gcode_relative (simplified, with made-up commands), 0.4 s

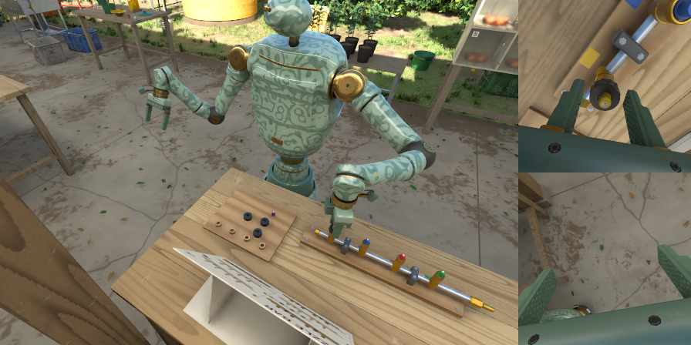R 409 -501 142, 48 0 -88, 0 -100 0, 110. L 422 402 102, 1 0 -100, 85 53 1, 44. Base. Camera 967 520 791, -59 -45 -67, -60 80 0

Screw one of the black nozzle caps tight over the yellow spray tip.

T2 G91 G1 X0.5 Y-0.2 Z-0.5 A0.1 B0.0 C40.1 S43.9
